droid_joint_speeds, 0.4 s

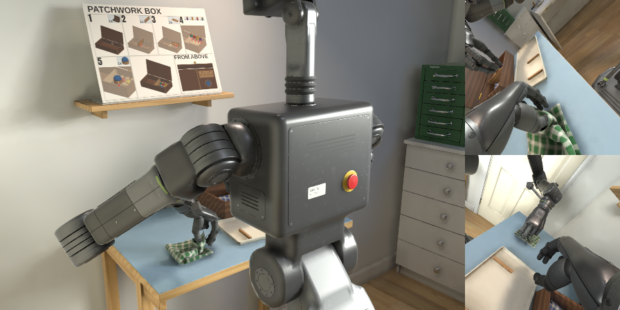R joints 41 45 -38 102 98 -75 -53, 414 -140 131, 0 22 -98, 0 98 22, 27, tips 15 26 124, 24 68 126, 6 68 125, -10 40 66, -21 39 59. L joints 45 40 -68 116 -115 59 156, 340 42 34, 7 0 -100, -4 100 0, 13, tips 15 -34 124, 23 -60 125, 6 -63 125, -10 -40 65, -21 -39 59. Torso joints 320. Base. Camera -631 630 604, 79 -56 -26, -59 -81 -2

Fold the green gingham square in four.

[0.00, 0.00, 0.00, 0.00, 0.00, 0.00, 0.00, 0.72, 0.000, 0.000, 0.000, 0.000, 0.000, 0.000, 0.000, 0.000, 0.000, 0.000, 0.000, 0.000, 0.000, 0.000, 0.000, -0.01, 0.04, 0.01, 0.01, 0.03, -0.01, -0.03, 0.98, 0.000, -0.012, -0.001, 0.000, 0.019, -0.003, 0.000, 0.019, 0.000, 0.000, 0.000, 0.000, 0.000, 0.000, 0.000, 0.000, 0.000, 0.000, 0.000]
